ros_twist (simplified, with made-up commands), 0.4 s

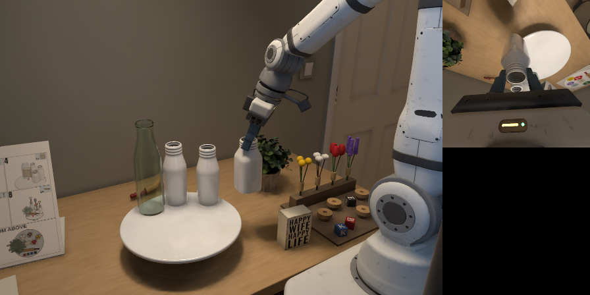R 451 62 281, 27 21 -94, -63 78 -1, 43. Base. Camera -209 559 591, 79 -49 -37, -53 -85 0

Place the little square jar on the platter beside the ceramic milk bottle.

twist: {linear: {x: 0.030, y: 0.198, z: 0.000}, angular: {x: 0.01, y: 0.01, z: -0.49}}
gripper: {position: 0.034}
cmd_vel: {linear: {x: 0.000, y: 0.000}, angular: {z: 0.000}}
